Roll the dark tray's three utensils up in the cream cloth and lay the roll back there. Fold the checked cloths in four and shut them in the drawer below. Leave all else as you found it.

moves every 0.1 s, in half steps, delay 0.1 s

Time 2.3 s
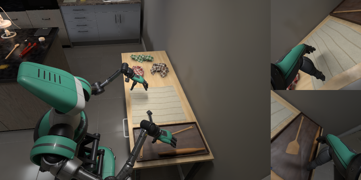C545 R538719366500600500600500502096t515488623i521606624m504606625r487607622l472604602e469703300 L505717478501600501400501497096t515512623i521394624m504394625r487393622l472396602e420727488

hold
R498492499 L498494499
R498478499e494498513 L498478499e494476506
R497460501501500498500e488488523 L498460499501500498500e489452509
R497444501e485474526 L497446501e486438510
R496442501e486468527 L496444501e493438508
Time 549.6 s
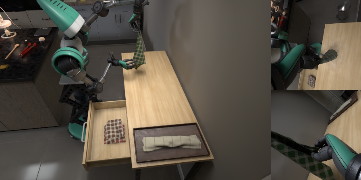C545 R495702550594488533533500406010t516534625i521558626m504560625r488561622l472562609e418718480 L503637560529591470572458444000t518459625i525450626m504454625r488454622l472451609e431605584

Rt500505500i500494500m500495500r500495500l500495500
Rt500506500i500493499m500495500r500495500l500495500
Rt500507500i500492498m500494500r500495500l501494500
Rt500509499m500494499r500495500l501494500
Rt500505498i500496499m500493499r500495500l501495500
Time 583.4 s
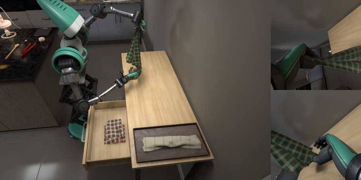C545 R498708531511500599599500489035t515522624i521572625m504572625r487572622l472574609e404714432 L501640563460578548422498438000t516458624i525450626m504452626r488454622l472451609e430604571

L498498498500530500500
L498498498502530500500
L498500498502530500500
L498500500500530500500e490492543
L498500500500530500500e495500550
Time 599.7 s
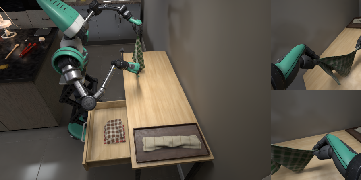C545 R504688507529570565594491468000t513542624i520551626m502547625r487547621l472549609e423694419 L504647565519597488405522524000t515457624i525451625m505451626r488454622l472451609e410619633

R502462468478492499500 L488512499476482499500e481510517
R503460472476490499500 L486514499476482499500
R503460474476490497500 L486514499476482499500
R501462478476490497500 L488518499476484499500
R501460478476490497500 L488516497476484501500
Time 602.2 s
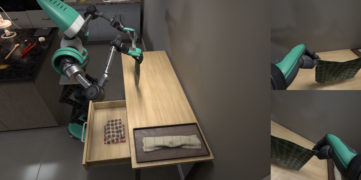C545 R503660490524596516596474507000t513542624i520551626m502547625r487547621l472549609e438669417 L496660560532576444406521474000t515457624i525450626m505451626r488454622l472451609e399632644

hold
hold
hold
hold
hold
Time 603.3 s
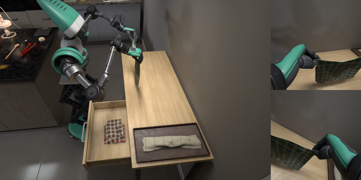C545 R503660490524596516596474507000t513542624i520551626m502547625r487547621l472549609e438669417 L496660560532576444406521474000t515457624i525450626m505451626r488454622l472451609e399632644

R470500506499498510500 L470500506498504508500e478498507
R464500506499498510500 L462500508501506510500
R460500506499498512500 L458500508501508510500
R460500506499498512500 L460502508499508510500
R460500506499498512500 L460502506499508510500
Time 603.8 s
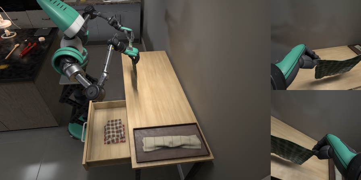C545 R496660491517597515598482508000t513542624i520551626m502547625r487547621l472549609e438668417 L488660562525578442404514478000t515457624i525450626m505451627r488454622l472451609e393633646

R460502506499498512500 L460502508499508510500
R460502506499498514500e500484494 L460502508499508510500
R460502506499498514500e497474490 L460502506499508510500
R458504506499498516500e495470488 L458502506499510512500
R456506506499498518500e495472490 L456504506499512514500
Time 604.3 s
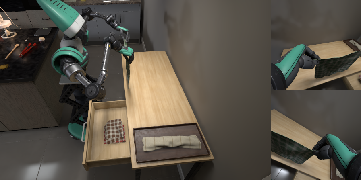C545 R485661493506599514599493510000t513542624i520551626m502547625r487547621l472549609e439665416 L477661563514578439401506484000t515457624i525450626m505451627r488454622l472451609e386638648

R454506506499498518500e493470490 L454506508499512516500
R454508508499496518500e493472490 L454508508499512516500
R458510506499496520500e496476494 L458510506499512514500
R464512506499498520500e496480492 L464514504499512514500
R478516503499498516500e498490498 L476516503499510512500
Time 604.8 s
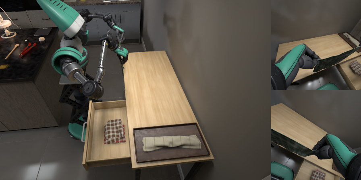C545 R473663494490599513599509512000t513542624i520551626m502547625r487547621l472549609e437658414 L465663565498578438400493495000t515457624i525450626m505451627r488454622l472451609e380643650

R488520503499498512500e498500498 L488520503499508510500
R494530502498498508500 L496530502500504508500
R498540500 L498542502
R498550500500500502500 L496550500500502502500
R496552500500500502500 L496552500500502502500
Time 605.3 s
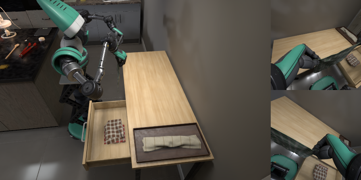C545 R469670495480597512597518513000t513542624i520551626m502547625r487547621l472549609e436658412 L461670565488577438401485500000t515456624i525450626m505451627r488454622l472451609e379645650

R498550500500500502500 L498550500
R500544502 L500544502500500502500
R502532502 L502532502
R504520502 L504520502
R512512501500500498500 L512512501500498496500
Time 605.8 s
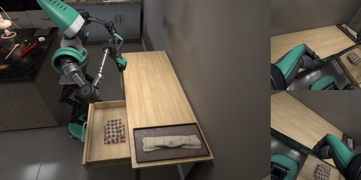C545 R469681495479597512597520513000t513542624i520551626m502547625r487547621l472549609e432662410 L461681565487577438401484501000t515456624i525450626m505451627r488454622l472451609e378648651

R522510503500500496500 L522510503500496494500
R534508504502500494500 L534508504500496496500
R542506504502500494500 L544506504502496496500
R550506503500502494500 L550504503502496496500
R552506503500502494500 L552506503500496494500e536476490
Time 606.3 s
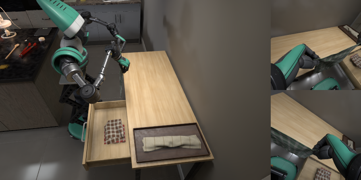C545 R475684496482598512598516513000t513542624i520551626m502547625r487547621l472549609e433664411 L468685566491578438401487499000t515456624i525450626m505451627r488454622l472451609e382646650

R552504503500500494500 L552506505500496494500e536478490
R550504503502500494500 L550504505
R548504506502502494500 L546504504500496496500
R544506504502502494500 L544506504500496496500
R542506504500500494500 L542506504500496496500
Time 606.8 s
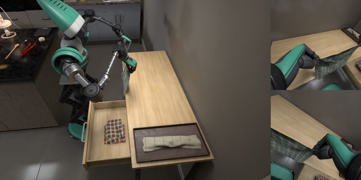C545 R489686497487598513599512512000t513542624i520551626m502547625r487547621l472549609e437666415 L481686568495578438401491496000t515456624i525450626m505451627r488454622l472451609e391641648

R540508504500500496500 L542506504
R540506504500500496500 L542506504500498496500
R542506504 L540508504
R542506504500500496500 L540506504502498498500
R540506504500502496500 L540506504502496498500e527486487
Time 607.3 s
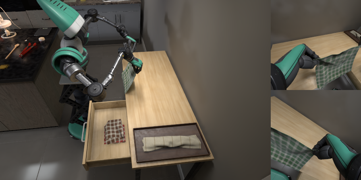C545 R500688499490599513599509512000t513542624i520551626m502547625r487547621l472549609e441668419 L492688569498578438400493494000t515457624i525450626m505451627r488454622l472451609e399640645

R538506504 L540504504
R540506504502500496500 L540506504500498496500
R540508504502500496500 L540508504
R540508504 L542508504500498498500
R540506504500500496500 L542504504500498496500
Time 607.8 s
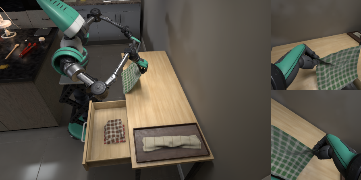C545 R511690500492599513599506512000t513542624i520551626m502547625r487547621l472549609e444669423 L503690570501579438400495493000t515457624i525450626m505451627r488454622l472451609e407638642

R540506502 L540506504
R532504502 L530504502500498498500
R522502501500502498500 L522502501
R510500501
hold
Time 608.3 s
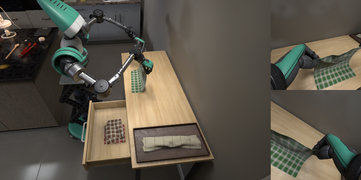C545 R519691501494599513599505512000t513542624i520551626m502547625r487547621l472549609e447669428 L511691571503579438400497492000t515457624i525450626m505451627r488454622l472451609e413639639

L500498500500498498500
hold
hold
hold
hold
